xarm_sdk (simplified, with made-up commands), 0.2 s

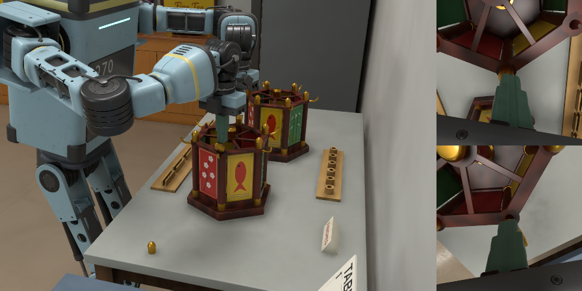R 461 -133 236, 1 0 -100, 95 -30 1, 0. L 447 63 241, 1 1 -100, -95 30 -1, 0. Base. Camera 765 -1131 690, -27 87 -42, 95 30 0
right.set_servo_cartesian([460.7, -133.3, 236.1, 179.3, -0.3, 72.5])
right.set_gripper_position(0)
left.set_servo_cartesian([446.6, 63.2, 240.6, -179.6, 0.5, -107.4])
left.set_gripper_position(0)
base.move(0.0, 0.0, 0.0)

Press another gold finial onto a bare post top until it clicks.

right.set_servo_cartesian([460.2, -134.7, 210.6, 180.2, -0.2, 72.5])
left.set_servo_cartesian([449.7, 62.7, 239.4, -179.8, 0.5, -107.4])
left.set_gripper_position(1)
base.move(0.1, -0.1, 0.0)
